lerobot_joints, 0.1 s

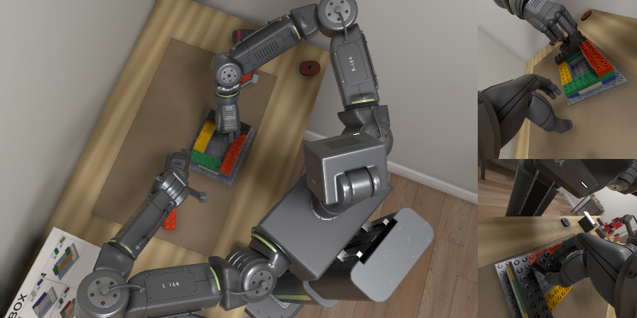R joints 110 36 -118 112 139 -62 -86, 359 -68 119, -1 -1 -100, -77 64 0, 27, tips 13 18 104, 20 57 105, 5 57 105, -9 35 47, -18 35 42. L joints 124 53 -136 140 65 -32 41, 372 107 106, -1 0 -100, -56 83 1, 51, tips 12 -7 104, 20 -71 105, 5 -71 105, -9 -34 55, -18 -33 50. Torso joints 656. Base. Camera 137 322 1346, 12 -27 -96, -73 -67 10
{"right_j1.pos": 110.1, "right_j2.pos": 35.8, "right_j3.pos": -118.0, "right_j4.pos": 112.3, "right_j5.pos": 139.5, "right_j6.pos": -61.9, "right_j7.pos": -86.1, "right_grip.pos": 33, "right_thumb_x.pos": 13.3, "right_thumb_y.pos": 17.8, "right_thumb_z.pos": 104.4, "right_index_x.pos": 19.9, "right_index_y.pos": 57.2, "right_index_z.pos": 105.5, "right_middle_x.pos": 4.9, "right_middle_y.pos": 57.1, "right_middle_z.pos": 105.5, "right_ring_x.pos": -8.9, "right_ring_y.pos": 35.4, "right_ring_z.pos": 46.6, "right_little_x.pos": -18.4, "right_little_y.pos": 35.1, "right_little_z.pos": 42.4, "left_j1.pos": 124.4, "left_j2.pos": 53.3, "left_j3.pos": -136.1, "left_j4.pos": 140.1, "left_j5.pos": 64.6, "left_j6.pos": -32.0, "left_j7.pos": 41.0, "left_grip.pos": 64, "left_thumb_x.pos": 12.5, "left_thumb_y.pos": -7.2, "left_thumb_z.pos": 104.1, "left_index_x.pos": 19.9, "left_index_y.pos": -71.2, "left_index_z.pos": 105.2, "left_middle_x.pos": 4.8, "left_middle_y.pos": -70.9, "left_middle_z.pos": 105.1, "left_ring_x.pos": -8.8, "left_ring_y.pos": -33.8, "left_ring_z.pos": 55.3, "left_little_x.pos": -18.3, "left_little_y.pos": -32.8, "left_little_z.pos": 50.0, "t1.pos": 656.0, "forward.pos": 0.0, "left.pos": 0.0, "turn_left.pos": 0.0}

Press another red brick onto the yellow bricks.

{"right_j1.pos": 111.0, "right_j2.pos": 33.2, "right_j3.pos": -118.6, "right_j4.pos": 114.6, "right_j5.pos": 138.3, "right_j6.pos": -50.7, "right_j7.pos": -73.3, "right_grip.pos": 14, "right_thumb_x.pos": 14.6, "right_thumb_y.pos": 33.9, "right_thumb_z.pos": 100.9, "right_index_x.pos": 18.9, "right_index_y.pos": 48.8, "right_index_z.pos": 103.5, "right_middle_x.pos": 5.2, "right_middle_y.pos": 49.6, "right_middle_z.pos": 102.3, "right_ring_x.pos": -8.6, "right_ring_y.pos": 35.2, "right_ring_z.pos": 46.8, "right_little_x.pos": -18.1, "right_little_y.pos": 35.1, "right_little_z.pos": 42.3, "left_j1.pos": 125.6, "left_j2.pos": 59.7, "left_j3.pos": -137.7, "left_j4.pos": 137.3, "left_j5.pos": 88.1, "left_j6.pos": -29.8, "left_j7.pos": 3.1, "left_grip.pos": 64, "left_thumb_x.pos": 12.8, "left_thumb_y.pos": -6.6, "left_thumb_z.pos": 104.1, "left_index_x.pos": 19.2, "left_index_y.pos": -71.4, "left_index_z.pos": 105.1, "left_middle_x.pos": 4.6, "left_middle_y.pos": -71.2, "left_middle_z.pos": 104.5, "left_ring_x.pos": -8.9, "left_ring_y.pos": -33.8, "left_ring_z.pos": 54.5, "left_little_x.pos": -18.1, "left_little_y.pos": -32.9, "left_little_z.pos": 50.0, "t1.pos": 656.4, "forward.pos": 0.0, "left.pos": -0.1, "turn_left.pos": 0.0}
